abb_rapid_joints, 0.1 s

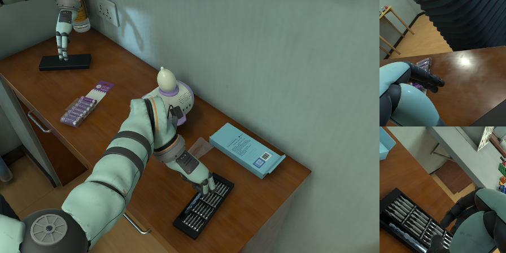R joints 75 36 -69 74 77 -115 156, 625 -198 54, 7 3 -100, 46 -89 0, 6, tips 15 26 90, 15 53 92, 5 37 62. L joints 47 60 -25 62 155 -142 -44, 466 410 83, -16 5 -99, 34 94 -1, 80, tips 13 7 104, 18 -85 106, 3 -85 106. Torso joints 203. Base. Camera 449 -553 678, 28 62 -73, 91 -42 -1
T_ROB_R: MoveAbsJ [74.7,36.4,-68.7,73.6,77.5,-115.3,155.6], vmax, fine, tool0;
T_ROB_R: g_MoveTo 6.0;
T_ROB_R: Set_thumb [15.0,26.2,90.4];
T_ROB_R: Set_index [14.9,52.8,91.9];
T_ROB_R: Set_middle [4.9,36.8,62.4];
T_ROB_L: MoveAbsJ [47.4,60.0,-24.8,62.4,154.6,-141.7,-44.1], vmax, fine, tool0;
T_ROB_L: g_MoveTo 79.6;
T_ROB_L: Set_thumb [12.6,7.2,104.1];
T_ROB_L: Set_index [17.7,-84.6,105.7];
T_ROB_L: Set_middle [3.4,-85.4,105.5];
Set_torso [202.5];
Set_base [0.0,0.0,0.0];

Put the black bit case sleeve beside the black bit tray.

T_ROB_R: MoveAbsJ [75.1,36.7,-68.5,74.1,78.4,-116.2,156.0], vmax, fine, tool0;
T_ROB_R: g_MoveTo 5.6;
T_ROB_R: Set_thumb [15.1,25.8,90.4];
T_ROB_R: Set_index [15.4,52.9,91.8];
T_ROB_R: Set_middle [4.8,37.1,62.5];
T_ROB_L: MoveAbsJ [49.8,60.4,-29.3,52.9,157.2,-147.8,-46.9], vmax, fine, tool0;
T_ROB_L: g_MoveTo 79.8;
T_ROB_L: Set_thumb [12.8,6.7,103.9];
T_ROB_L: Set_index [17.8,-85.5,105.8];
T_ROB_L: Set_middle [3.4,-85.6,105.5];
Set_base [-0.1,0.2,0.0];
